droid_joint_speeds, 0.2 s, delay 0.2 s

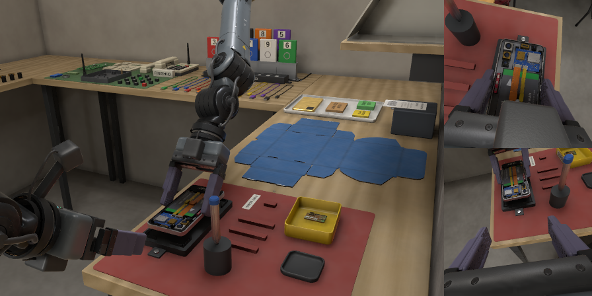R joints -11 40 -13 86 -72 7 168, 272 -216 103, 0 82 -57, 100 0 -1, 90. L joints 30 34 -92 90 -19 -9 24, 270 -8 41, 2 -68 -74, -100 0 -2, 76. Torso joints 707. Base. Camera 641 -583 426, -42 83 -37, 89 45 -2

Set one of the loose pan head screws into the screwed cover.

[0.00, 0.00, 0.00, 0.00, 0.00, 0.00, 0.00, 0.05, -0.01, -0.04, 0.01, -0.11, -0.03, 0.10, 0.01, 0.30, 0.000, 0.000, 0.000, 0.00]
